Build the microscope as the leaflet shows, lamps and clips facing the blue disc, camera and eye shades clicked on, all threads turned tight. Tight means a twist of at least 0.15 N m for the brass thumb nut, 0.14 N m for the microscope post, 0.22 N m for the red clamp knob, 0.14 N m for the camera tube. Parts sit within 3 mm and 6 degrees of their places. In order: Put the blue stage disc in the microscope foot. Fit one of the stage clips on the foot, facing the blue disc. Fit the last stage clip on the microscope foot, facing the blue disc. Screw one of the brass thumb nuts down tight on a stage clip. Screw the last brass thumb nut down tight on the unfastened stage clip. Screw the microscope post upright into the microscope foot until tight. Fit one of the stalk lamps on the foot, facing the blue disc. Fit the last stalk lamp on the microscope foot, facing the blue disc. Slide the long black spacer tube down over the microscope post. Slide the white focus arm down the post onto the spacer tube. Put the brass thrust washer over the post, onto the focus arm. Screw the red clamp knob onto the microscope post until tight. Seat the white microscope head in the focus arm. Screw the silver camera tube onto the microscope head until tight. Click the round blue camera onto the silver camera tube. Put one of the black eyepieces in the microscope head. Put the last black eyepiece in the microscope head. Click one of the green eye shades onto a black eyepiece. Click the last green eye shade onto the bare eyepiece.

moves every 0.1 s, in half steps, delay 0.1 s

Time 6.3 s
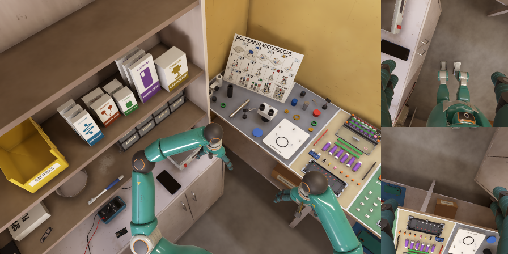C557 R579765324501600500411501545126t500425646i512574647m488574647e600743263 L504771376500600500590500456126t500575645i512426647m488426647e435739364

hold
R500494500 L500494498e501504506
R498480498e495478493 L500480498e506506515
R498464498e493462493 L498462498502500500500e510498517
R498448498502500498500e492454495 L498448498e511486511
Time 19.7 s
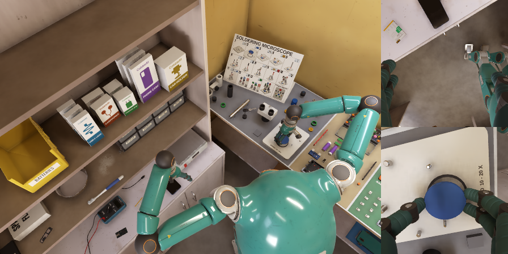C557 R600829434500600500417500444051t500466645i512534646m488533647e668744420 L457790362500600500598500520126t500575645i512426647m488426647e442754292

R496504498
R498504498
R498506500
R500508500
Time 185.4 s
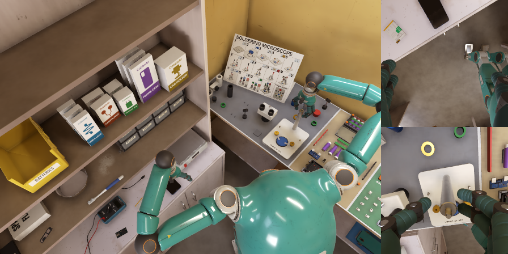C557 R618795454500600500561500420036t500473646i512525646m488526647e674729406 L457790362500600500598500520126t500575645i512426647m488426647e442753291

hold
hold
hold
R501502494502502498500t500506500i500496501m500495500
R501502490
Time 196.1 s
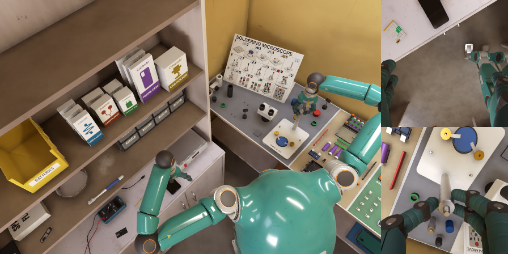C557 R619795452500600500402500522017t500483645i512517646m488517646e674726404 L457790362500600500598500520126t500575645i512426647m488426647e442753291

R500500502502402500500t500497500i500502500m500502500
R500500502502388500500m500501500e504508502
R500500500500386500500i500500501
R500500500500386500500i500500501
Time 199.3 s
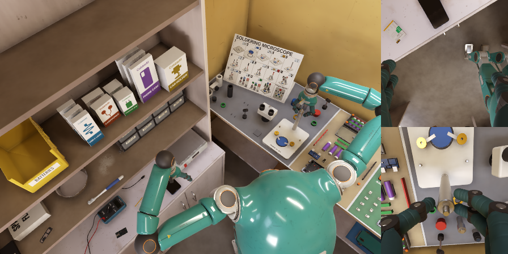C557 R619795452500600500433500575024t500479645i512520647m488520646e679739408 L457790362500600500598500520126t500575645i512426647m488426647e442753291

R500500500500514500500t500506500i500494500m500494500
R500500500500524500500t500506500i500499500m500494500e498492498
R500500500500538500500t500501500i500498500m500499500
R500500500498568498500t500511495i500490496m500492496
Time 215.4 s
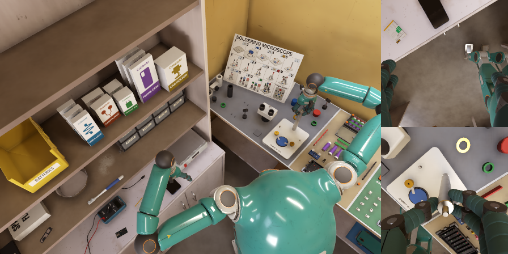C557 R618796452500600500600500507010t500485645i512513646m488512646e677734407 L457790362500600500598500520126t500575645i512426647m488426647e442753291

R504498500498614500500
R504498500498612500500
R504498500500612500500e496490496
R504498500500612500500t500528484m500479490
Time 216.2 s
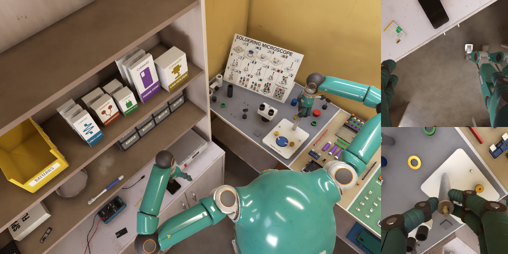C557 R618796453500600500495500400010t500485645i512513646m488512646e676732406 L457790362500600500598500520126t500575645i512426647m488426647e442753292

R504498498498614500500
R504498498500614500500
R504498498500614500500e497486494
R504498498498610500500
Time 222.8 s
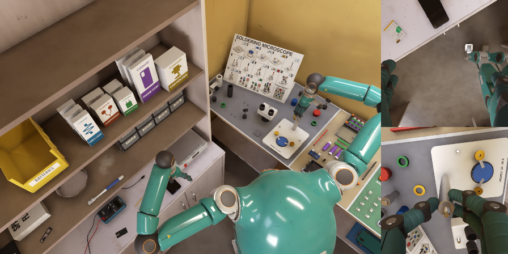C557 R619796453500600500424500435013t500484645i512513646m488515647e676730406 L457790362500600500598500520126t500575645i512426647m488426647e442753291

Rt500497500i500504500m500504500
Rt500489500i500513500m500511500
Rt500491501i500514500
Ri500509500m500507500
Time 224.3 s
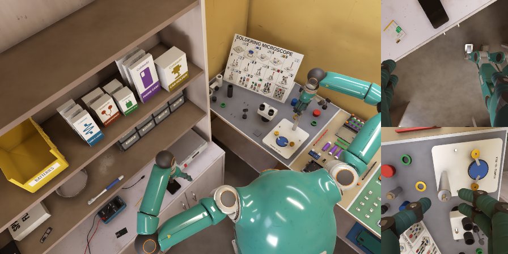C557 R617787453500600500425500434037t500473645i512527647m488527647e675728406 L457790362500600500598500520126t500575645i512426647m488426647e442753291

R418490535500458500500
R401516541500440500500e412494555
R397532543500428500500
R399536539502424500500
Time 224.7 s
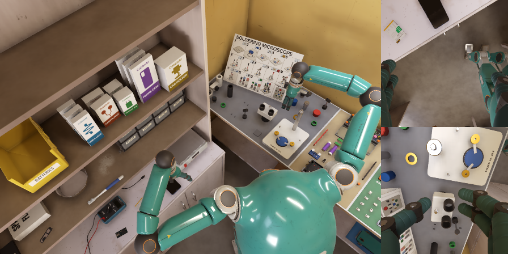C557 R599786461501600500452500412037t500473645i512527647m488527647e660725415 L457790362500600500598500520126t500575645i512426647m488426647e442753291

R405536538502422502500
R407536538502422502500
R407538538502422502500
R403540540502422502500
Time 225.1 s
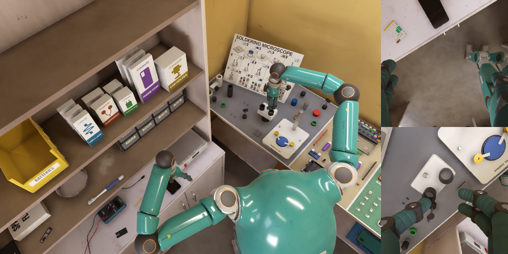C557 R579794470500600500508500400037t500473645i512527647m488527647e641731426 L457790362500600500598500520126t500575645i512426647m488426647e442753291

R401542541502424500500
R407546538502434500500
R418548533502446502500
R447546522502468502500
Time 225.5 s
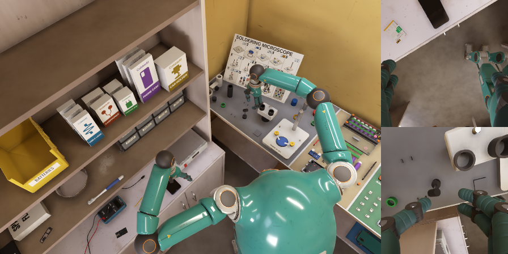C557 R558803479501600500557499418037t500473645i512527647m488527647e617742431 L457790362500600500598500520126t500575645i512426647m488426647e442753291

R477540512502486500500
R495522506
hold
hold
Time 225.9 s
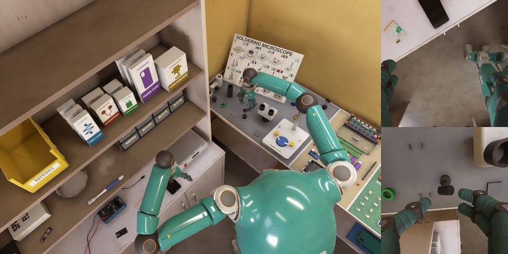C557 R553810481501600500566500425037t500473645i512527647m488527647e608750432 L457790362500600500598500520126t500575645i512426647m488426647e442753291

R500516500500496500500
R500532500500488502500
R502548498500484502500
R504552500500482500500
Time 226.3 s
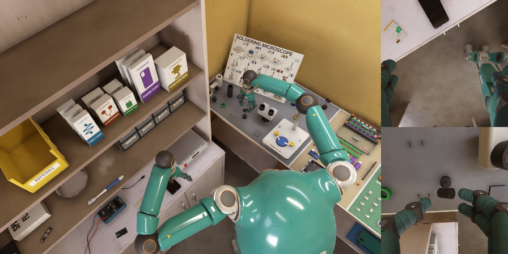C557 R553815481500600500570500429037t500473645i512527647m488527647e608751432 L457790362500600500598500520126t500575645i512426647m488426647e442753291

R502558500500486500500
R500556500502492500500
R500558498
R500554498e496522502
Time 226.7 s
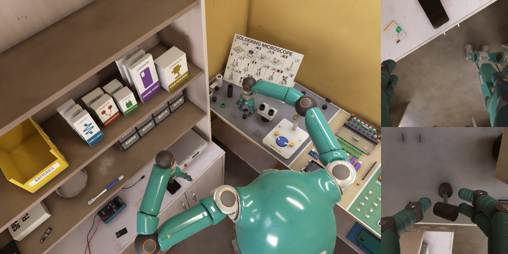C557 R553827482500600501576500435037t500473645i512527647m488527647e609758433 L457790362500600500598500520126t500575645i512426647m488426647e442753291

R500546500e494518499
R500532500
R500518500
hold
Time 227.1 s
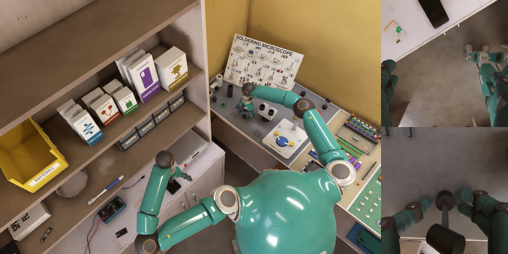C557 R553836481500600500576500435037t500473645i512527647m488527647e608762433 L457790362500600500598500520126t500575645i512426647m488426647e442753291

hold
R500500500
Rt500504500i500496500m500495500
R500498500498500502500i500495500
R502496500t500504500i500495500m500495500
R502496500t500504500i500495500m500495500
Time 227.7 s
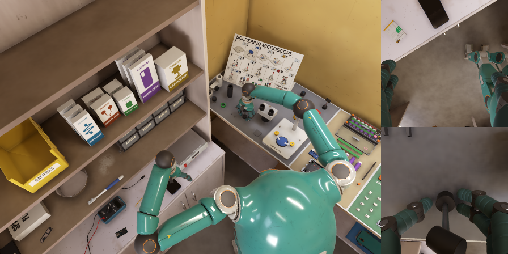C557 R553836481499600500576500435031t500475645i512524647m488523647e608762433 L457790362500600500598500520126t500575645i512426647m488426647e442753291

Rt500504500i500495500m500495500
Rt500504500i500495500m500495500
Rt500504500i500495500m500495500
Rt500502500i500495500m500494500
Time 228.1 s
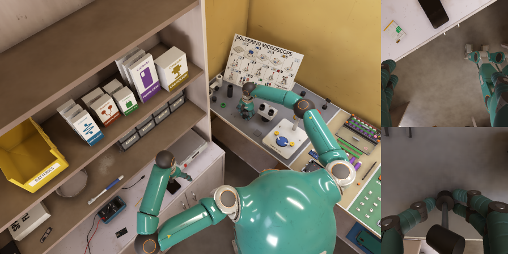C557 R553836481499600500576500435021t500480645i512518647m488518647e608762433 L457790362500600500598500520126t500575645i512426647m488426647e442753291

R500496500t500501500i500499500m500499500
R500480500t500506498i500496498m500495498
R500456500t500513495i500492497m500491496
R500426502t500517493i500489496m500487495
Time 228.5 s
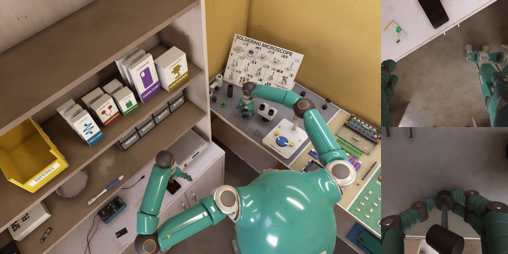C557 R553834481499600500576500435019t500480646i512516647m488516647e609761433 L457790362500600500598500520126t500575645i512426647m488426647e442753291

R502402500500498500500i500489496
R510386497500486500500i500488496
R521384492500470500500m500487495
R534394484500450500500
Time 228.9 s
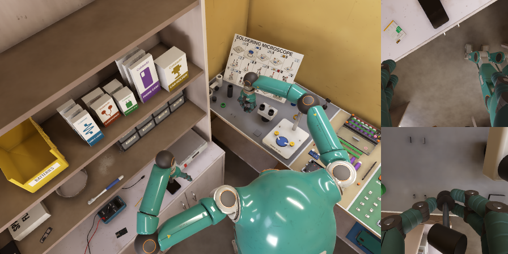C557 R554814481499600500579501438016t500482645i512516646m488516647e611751432 L457790362500600500598500520126t500575645i512426647m488426647e442753291

R545408479500434500500
R553430476500426500500
R559444472500424500500
R564458469502424500500
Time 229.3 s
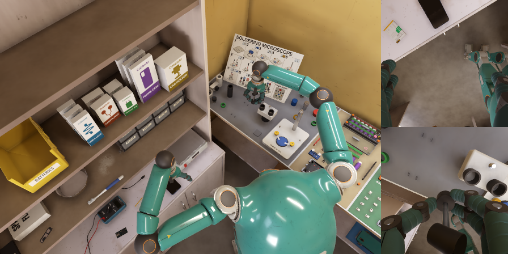C557 R563794477499600500598501479016t500482645i512516646m488515647e622740431 L457790362500600500598500520126t500575645i512426647m488426647e442753291

R566470467502424500500e580480487
R570486467500424500500e578490486
R570498465500424500500e580498485
R568514467500426500500e578508484
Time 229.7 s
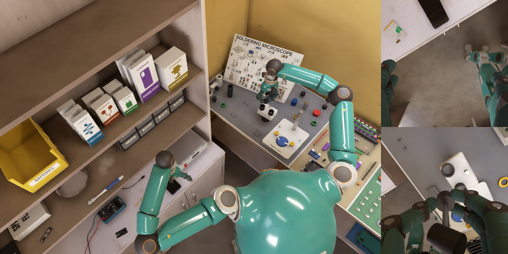C557 R578788469500600501593500536016t500482645i512516646m488515647e639736428 L457790362500600500598500520126t500575645i512426647m488426647e442753291

R568524467500424500500e576514482
R566542469500424500500e572522482
R560562470500426500500e566528483
R547584477500430500500
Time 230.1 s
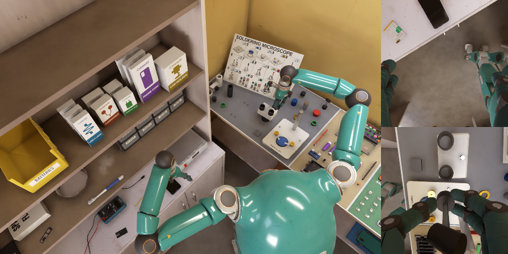C557 R592793462500600500560500580016t500482645i512516646m488515647e656739424 L457790362500600500598500520126t500575645i512426647m488426647e442753291

R534600482500438500500
R519606490498464502500
R507604495498488500500
R500580498
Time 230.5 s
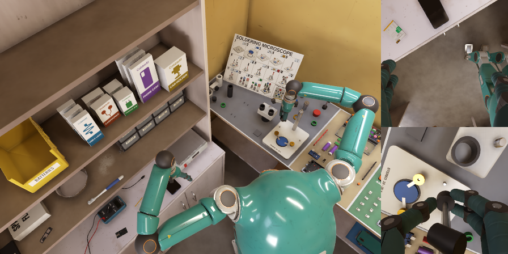C557 R600814458500600500521501598016t500482645i512516646m488515647e665749423 L457790362500600500598500520126t500575645i512426647m488426647e442753292

R500554498
R500526498
hold
hold
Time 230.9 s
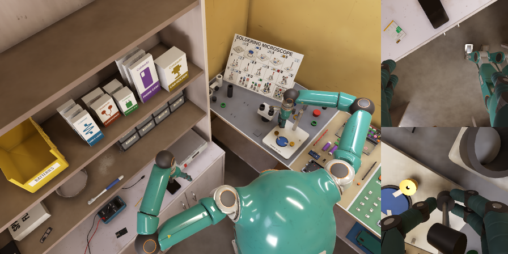C557 R600827458500600499521501598016t500482645i512516646m488515647e665754424 L457790362500600500598500520126t500575645i512426647m488426647e442753292

hold
R498500502502502502500
R496502502502506502500
R496504500502508502500
R498504500
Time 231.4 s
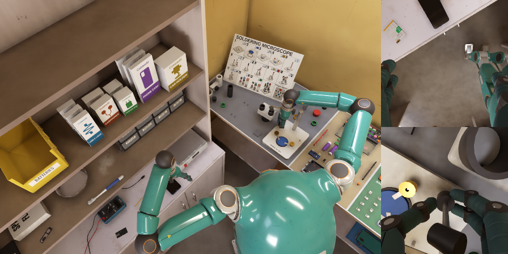C557 R600827458499600500523500597016t500482645i512516646m488515647e665754424 L457790362500600500598500520126t500575645i512426647m488426647e442753292

R500506500e496494500
R500506500e494496501
R500508502
R502514500
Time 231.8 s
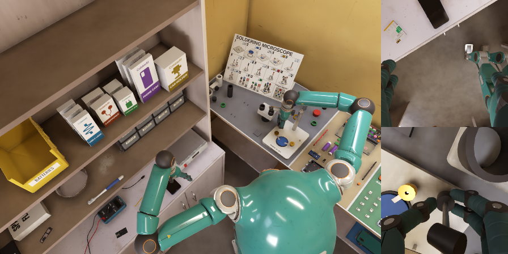C557 R599828458498600501525499597016t500482645i512516646m488515647e665754424 L457790362500600500598500520126t500575645i512426647m488426647e442752291

R500508500
R500510500
R500512500
R500512500
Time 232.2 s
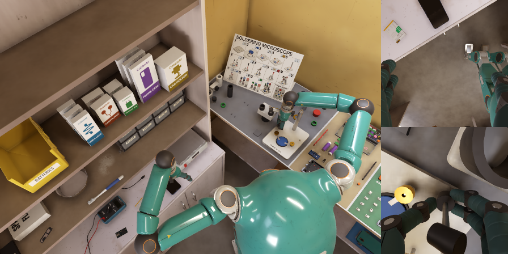C557 R600830458499600501525500597016t500482645i512515646m488515647e665755424 L457790362500600500598500520126t500575645i512426647m488426647e442753291

R500508500
R500504500
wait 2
R500502500t500508497i500494498m500494498
R500500500t500501500i500500501m500500501
Rt500499500i500502500m500501500
Rt500497500i500503500m500503500
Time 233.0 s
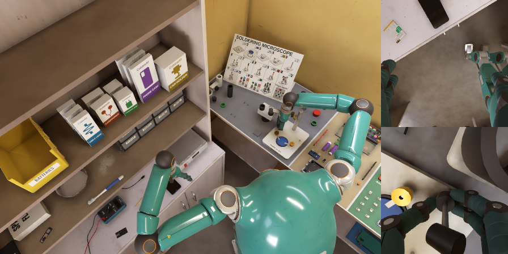C557 R600832458498600501525500597018t500481645i512516647m488516647e665756424 L457790362500600500598500520126t500575645i512426647m488426647e442753291

Rt500496499i500504499m500503499
R500496500t500492500i500509500m500510500
R500478500t500494500m500509500
R500454500
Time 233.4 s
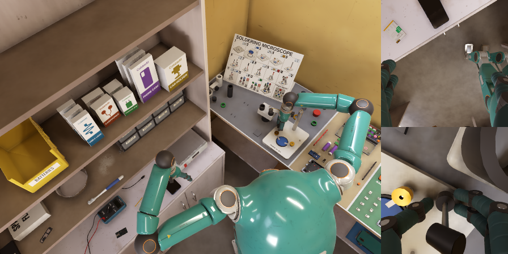C557 R600831458499600501525500597031t500475645i512523647m488523647e665756424 L457790362500600500598500520126t500575645i512426647m488426647e442753291

R500422500
R500396502
R500382504e497448488
R503378508
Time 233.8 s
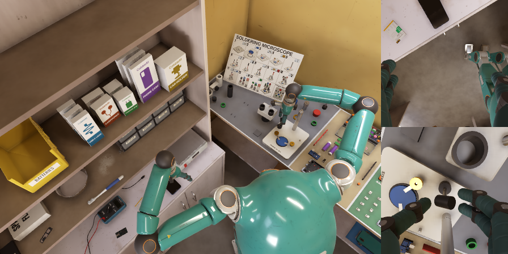C557 R600813458498600501525499597037t500473645i512526647m488527647e666750422 L457790362500600500598500520126t500575645i512426647m488426647e442753291

R514390524
R526414541
R543448567500502498500
R555482586
